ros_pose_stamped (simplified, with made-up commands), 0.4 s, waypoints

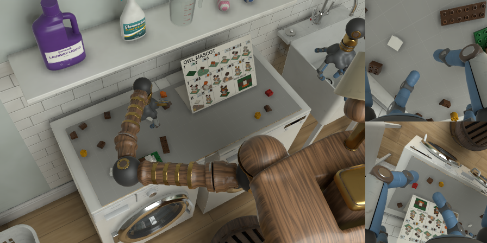R 533 -324 382, 0 1 -100, 0 100 1, 44, tips 0 -32 179, 146 0 158, 0 32 179, -146 0 158. L 649 492 106, 3 -5 -100, -83 -56 0, 44, tips 0 32 178, 142 0 161, 0 -32 179, -146 0 158. Base. Camera -386 663 1674, 53 -18 -83, -25 -97 5
right_pose: {position: {x: 0.5326, y: -0.3236, z: 0.3817}, orientation: {x: -0.001, y: -1.000, z: -0.004, w: 0.002}}
right_gripper: {position: 0.0436}
right_thumb: {thumb_x: 0.0000, thumb_y: -0.0316, thumb_z: 0.1790}
right_index: {index_x: 0.1458, index_y: 0.0000, index_z: 0.1576}
right_middle: {middle_x: 0.0000, middle_y: 0.0316, middle_z: 0.1787}
right_ring: {ring_x: -0.1458, ring_y: 0.0000, ring_z: 0.1576}
left_pose: {position: {x: 0.6491, y: 0.4924, z: 0.1059}, orientation: {x: 0.882, y: -0.471, z: 0.022, w: 0.014}}
left_gripper: {position: 0.0436}
left_thumb: {thumb_x: 0.0000, thumb_y: 0.0315, thumb_z: 0.1784}
left_index: {index_x: 0.1421, index_y: 0.0000, index_z: 0.1610}
left_middle: {middle_x: 0.0000, middle_y: -0.0317, middle_z: 0.1785}
left_ring: {ring_x: -0.1460, ring_y: 0.0000, ring_z: 0.1577}
base: {forward: 0.0000, left: 0.0000, turn_left: 0.000}

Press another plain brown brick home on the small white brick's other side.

right_pose: {position: {x: 0.5312, y: -0.3178, z: 0.3840}, orientation: {x: 0.000, y: -1.000, z: 0.000, w: 0.001}}
right_gripper: {position: 0.0435}
right_index: {index_x: 0.1465, index_y: 0.0000, index_z: 0.1570}
right_middle: {middle_x: 0.0000, middle_y: 0.0312, middle_z: 0.1783}
right_ring: {ring_x: -0.1465, ring_y: 0.0000, ring_z: 0.1570}
left_pose: {position: {x: 0.6478, y: 0.4972, z: 0.1048}, orientation: {x: 0.882, y: -0.470, z: 0.025, w: 0.017}}
left_gripper: {position: 0.0440}
left_thumb: {thumb_x: 0.0000, thumb_y: 0.0316, thumb_z: 0.1784}
left_index: {index_x: 0.1455, index_y: 0.0000, index_z: 0.1577}
left_middle: {middle_x: 0.0000, middle_y: -0.0322, middle_z: 0.1783}
left_ring: {ring_x: -0.1459, ring_y: 0.0000, ring_z: 0.1578}
base: {forward: -0.0009, left: 0.0029, turn_left: 0.001}
